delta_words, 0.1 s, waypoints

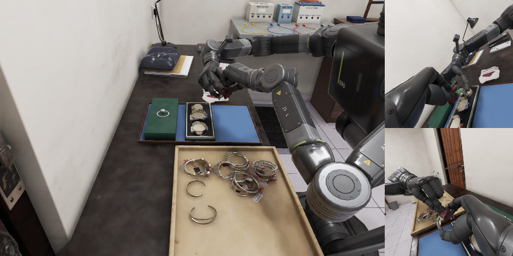R 115 401 831, 48 58 -66, -65 -27 -71, 48, tips 14 14 124, 24 77 126, 6 78 125, -10 43 56, -22 42 51. L 128 373 805, -33 82 46, 48 57 -67, 0, tips 15 -38 125, 16 -54 126, 6 -45 63, -10 -43 56, -22 -42 51. Base. Camera 543, 1 55 83, 100 -2 0

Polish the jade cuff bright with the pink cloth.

R up 1 tipaway 13 cw 16 tipright 18 close 15t502518497i499491499m500490498r500500500l501499501 L right 9 up 1 away 6 cw 1 open 1t502479492i504521491m500500500r500500500l500500500 B500500500
